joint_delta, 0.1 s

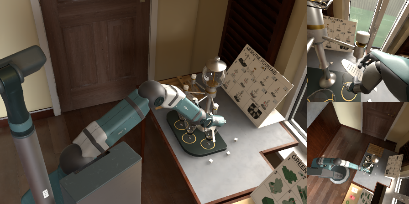R joints 96 58 83 -6 43, 22 -719 173, 38 -31 -87, -63 -78 0, 18, tips 16 24 107, 17 68 108, 6 45 63. Torso joints 706. Base. Camera -653 337 1415, 53 -51 -67, -67 -74 4

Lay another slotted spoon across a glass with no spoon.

R499500501498500485t501507497i501491497m500500500 B500500500
